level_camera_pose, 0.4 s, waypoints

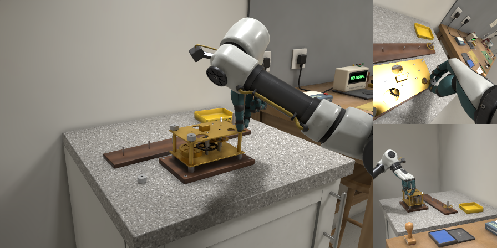R 130 251 740, 0 100 0, 33 0 94, 14, tips 15 32 125, 24 61 126, 6 60 126, -10 41 66, -22 39 59. Base. Camera 1227, 0 32 95, 100 0 0
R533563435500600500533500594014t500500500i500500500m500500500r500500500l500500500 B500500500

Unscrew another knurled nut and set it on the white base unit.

R533563435499600500448499586000t501514496i499491497m500496497r500500497l501501497
